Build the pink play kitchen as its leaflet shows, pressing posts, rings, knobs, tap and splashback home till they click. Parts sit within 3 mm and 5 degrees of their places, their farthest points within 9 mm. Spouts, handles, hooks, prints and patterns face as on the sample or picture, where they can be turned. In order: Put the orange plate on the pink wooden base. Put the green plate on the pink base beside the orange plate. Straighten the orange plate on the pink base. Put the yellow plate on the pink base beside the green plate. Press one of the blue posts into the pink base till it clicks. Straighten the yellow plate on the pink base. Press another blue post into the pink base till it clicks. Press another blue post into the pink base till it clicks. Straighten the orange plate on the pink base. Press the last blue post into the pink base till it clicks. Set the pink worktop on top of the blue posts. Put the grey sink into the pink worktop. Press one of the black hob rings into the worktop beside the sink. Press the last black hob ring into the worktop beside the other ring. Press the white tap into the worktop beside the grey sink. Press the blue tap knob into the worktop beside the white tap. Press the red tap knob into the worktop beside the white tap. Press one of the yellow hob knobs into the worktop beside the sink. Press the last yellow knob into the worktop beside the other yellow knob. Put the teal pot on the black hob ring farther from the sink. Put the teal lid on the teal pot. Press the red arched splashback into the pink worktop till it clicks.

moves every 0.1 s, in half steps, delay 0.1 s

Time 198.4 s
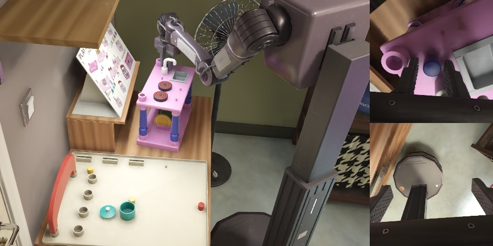C539 R600693657500600500585500553110e673609660 L497746652500600500575500434034e540697572

L504470498500500500508
L520466496502494500500
L542472494504484500500
L567480487506476499500
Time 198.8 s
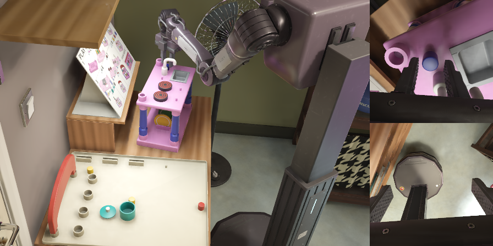C539 R600693658500600500585500553110e673609660 L498741652500600500576500435035e541698572

L588488479508470497500
L597500468510466497500
L596510456510466497500
L587524445510468495500
